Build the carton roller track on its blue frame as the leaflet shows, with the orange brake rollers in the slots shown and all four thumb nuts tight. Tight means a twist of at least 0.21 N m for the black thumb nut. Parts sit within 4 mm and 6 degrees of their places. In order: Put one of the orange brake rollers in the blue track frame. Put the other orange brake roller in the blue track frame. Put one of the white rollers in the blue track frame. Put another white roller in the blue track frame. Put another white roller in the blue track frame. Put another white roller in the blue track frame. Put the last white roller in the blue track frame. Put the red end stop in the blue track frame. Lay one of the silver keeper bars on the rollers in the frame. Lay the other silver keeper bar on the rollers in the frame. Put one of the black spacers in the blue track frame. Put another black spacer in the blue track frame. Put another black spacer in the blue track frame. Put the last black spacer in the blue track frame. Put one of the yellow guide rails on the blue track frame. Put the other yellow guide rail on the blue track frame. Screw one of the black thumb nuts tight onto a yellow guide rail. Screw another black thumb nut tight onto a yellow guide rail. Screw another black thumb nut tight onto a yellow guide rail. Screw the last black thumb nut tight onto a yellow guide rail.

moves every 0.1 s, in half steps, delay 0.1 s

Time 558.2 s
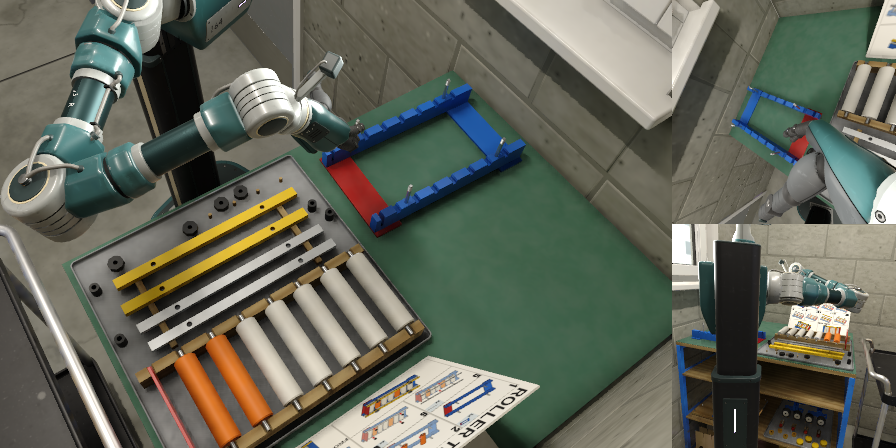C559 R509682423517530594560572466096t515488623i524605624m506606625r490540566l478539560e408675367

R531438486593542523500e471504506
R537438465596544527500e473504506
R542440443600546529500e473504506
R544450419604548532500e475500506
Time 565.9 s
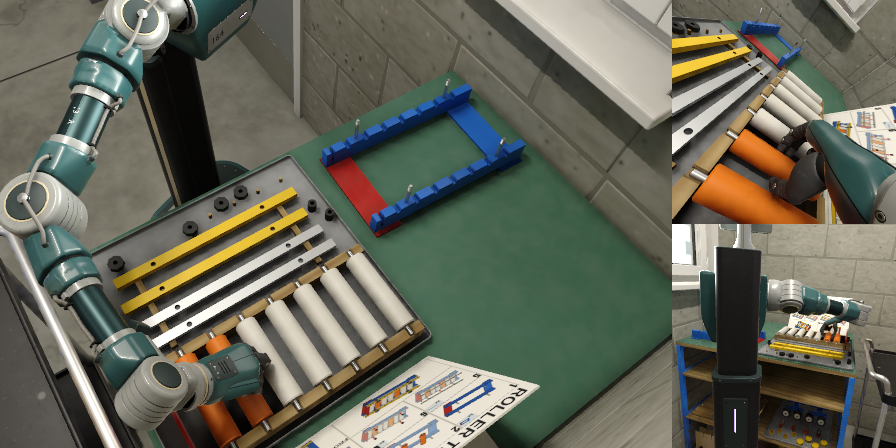C559 R470742324503600503583495556035t515522625i524571626m506571625r490540566l479539560e401688370

R500502504500500500500t500506499i500497499m500498499r500500499
Rt501519495i499491498m500491497r500500497l500500498
Rt503531489i498485495m500485494
R500500504t503534487i498483495m500484494r500500497l501500497
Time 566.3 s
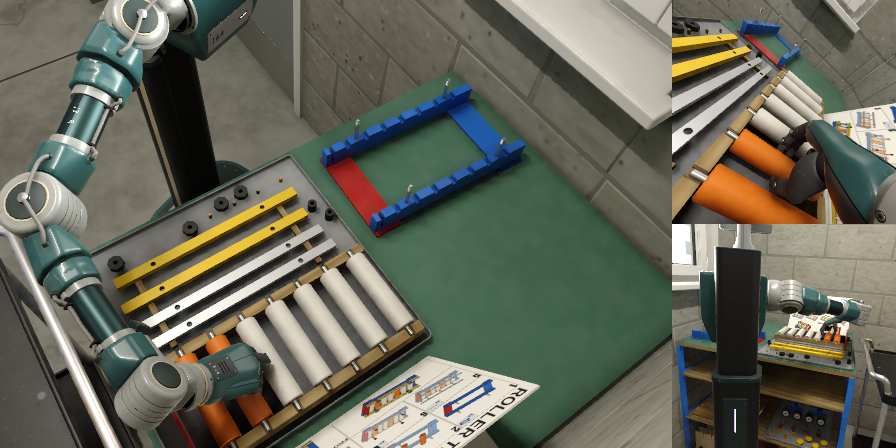C559 R470742324504600503583495556031t515524624i524570625m506570624r490540564l479539558e401688370

Rt503534487i498482495m499483494r500500497
Rr500500497l501501498
R500488504r500500497l500500498
R500466504r500500497l500500498
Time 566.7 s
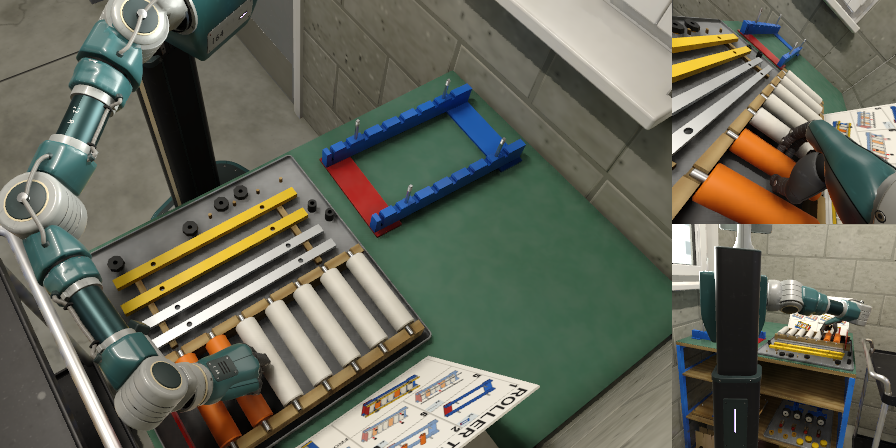C559 R470741324503600504583495556031t515525624i524570625m506570625r490540560l479540555e401688370

R500434504
R498404506r500501497l500501498
R505396514
R520404534
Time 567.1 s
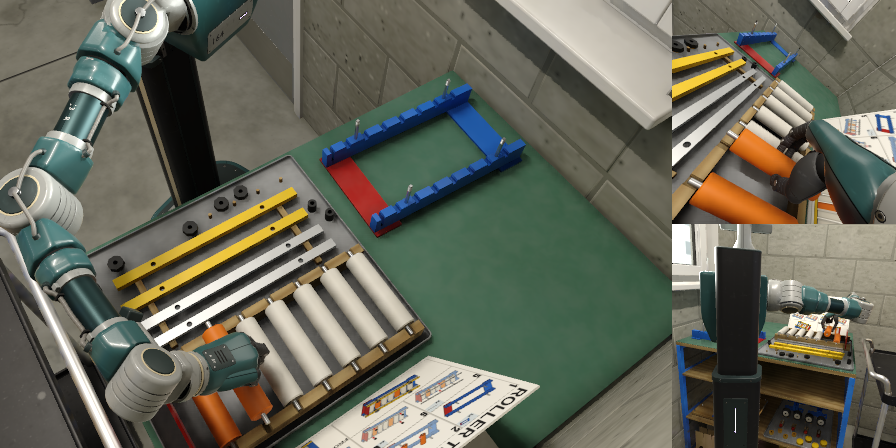C559 R471724325504600503583495556031t515525624i524570625m506570625r490541558l479540553e400683369

R538430555r499501499l500501498
R553460574
R562486587500500502500e496498502
R564496591r500501499
